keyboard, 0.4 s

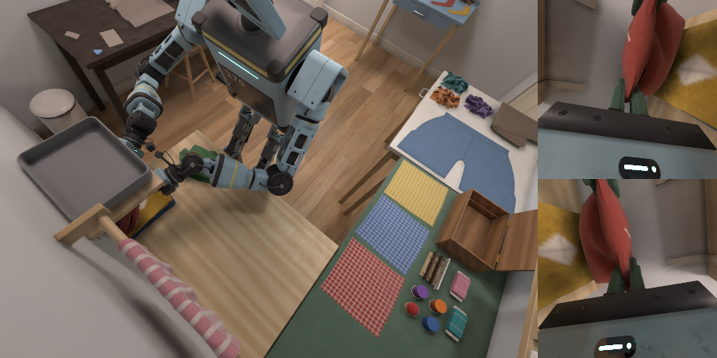R -412 779 388, -30 26 -92, -18 -96 -22, 9. L -323 783 320, -80 27 -54, 16 96 25, 10. Base. Camera 1709, 12 87 47, 99 -14 0

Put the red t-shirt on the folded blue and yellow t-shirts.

R> d14 f23 w18 i3 l2 x2 L> d13 f22 w18 i3 l2 x3
